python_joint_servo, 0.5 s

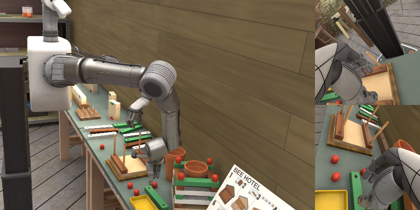R joints 84 66 -135 104 -135 -10 -151, 446 -293 114, 0 0 -100, 42 91 0, 35, tips 14 25 134, 25 76 135, 6 76 135, -11 77 131. L joints 58 44 -64 107 107 -87 -85, 484 110 212, 0 0 -100, 91 42 1, 41, tips 14 -22 134, 25 -79 136, 7 -80 135, -11 -79 131. Torso joints 893. Camera -37 -1546 926, 34 88 -33, 94 -34 7
right.servo_j([1.461, 1.144, -2.358, 1.812, -2.351, -0.176, -2.640])
right.gripper.move(0.035)
right.move_thumb(0.014, 0.025, 0.134)
right.move_index(0.025, 0.076, 0.135)
right.move_middle(0.006, 0.076, 0.135)
right.move_ring(-0.011, 0.077, 0.131)
left.servo_j([1.015, 0.762, -1.123, 1.866, 1.866, -1.512, -1.480])
left.gripper.move(0.041)
left.move_thumb(0.014, -0.022, 0.134)
left.move_index(0.025, -0.079, 0.136)
left.move_middle(0.007, -0.080, 0.135)
left.move_ring(-0.011, -0.079, 0.131)
torso.move(0.893)

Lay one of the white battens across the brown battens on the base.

right.servo_j([1.461, 1.143, -2.359, 1.811, -2.351, -0.176, -2.640])
right.move_thumb(0.014, 0.024, 0.133)
left.servo_j([0.772, 1.058, -1.092, 2.019, 1.794, -1.239, -1.375])
left.move_thumb(0.013, -0.022, 0.134)
